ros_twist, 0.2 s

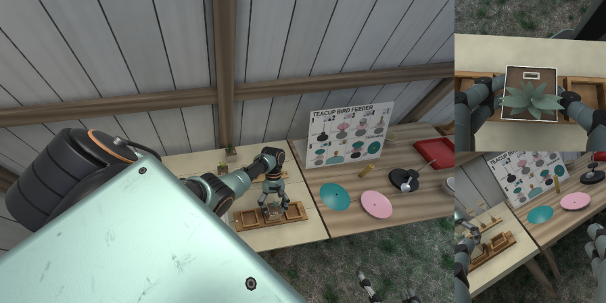R 404 -258 239, 78 50 -37, 42 -86 -29, 126, tips 0 -75 146, 12 74 147, -12 74 147. L 438 96 88, -35 -45 -82, -79 61 0, 46, tips 0 32 145, 12 -31 146, -12 -31 146. Base. Camera 106 48 882, 43 40 -81, 68 -74 0

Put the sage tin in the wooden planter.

right_twist: {linear: {x: 0.000, y: 0.000, z: 0.000}, angular: {x: 0.00, y: 0.00, z: 0.00}}
right_gripper: {position: 0.126}
right_thumb: {thumb_x: 0.000, thumb_y: 0.000, thumb_z: 0.000}
right_index: {index_x: 0.000, index_y: 0.000, index_z: 0.000}
right_middle: {middle_x: 0.000, middle_y: 0.000, middle_z: 0.000}
left_twist: {linear: {x: 0.001, y: -0.001, z: -0.061}, angular: {x: 0.00, y: 0.00, z: 0.00}}
left_gripper: {position: 0.031}
left_thumb: {thumb_x: 0.000, thumb_y: 0.000, thumb_z: 0.000}
left_index: {index_x: 0.000, index_y: 0.000, index_z: 0.000}
left_middle: {middle_x: 0.000, middle_y: 0.000, middle_z: 0.000}
cmd_vel: {linear: {x: 0.000, y: 0.000}, angular: {z: 0.00}}
